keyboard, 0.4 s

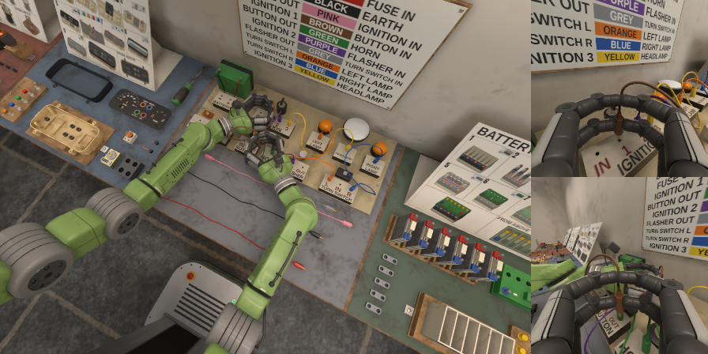R -32 652 354, -46 4 89, 89 0 46, 0, tips 19 -7 132, 18 5 131, -18 11 130, -18 -11 130. L 15 700 493, 87 7 49, 49 0 -87, 0, tips 19 6 130, 18 -5 131, -18 -11 130, -18 11 130. Base. Camera 790, -1 94 34, 100 1 0

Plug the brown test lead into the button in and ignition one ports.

L> d1 f5
